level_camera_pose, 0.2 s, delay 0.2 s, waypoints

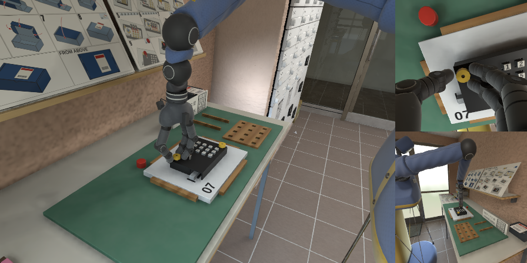R -43 440 685, 1 100 0, 74 0 67, 24, tips 0 -24 177, 15 23 178, -15 22 178. Base. Camera 522, 3 46 89, 100 -6 0
R489610421501600500574500567024t500500500i500500500m500500500 B500500500

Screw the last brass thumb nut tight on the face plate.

R490610421500600499503501600023
